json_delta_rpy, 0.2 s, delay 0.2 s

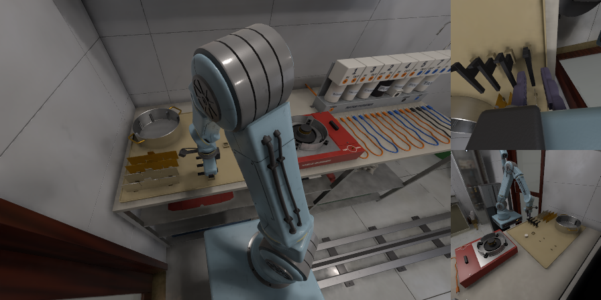R 393 154 91, 0 0 -100, -100 1 0, 23. Base. Head -12 51. Camera 15 169 648, 62 -13 -77, -21 -98 0

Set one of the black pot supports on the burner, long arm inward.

{"arm": {"position": {"x": 1.1, "y": 0.9, "z": -11.6}}}
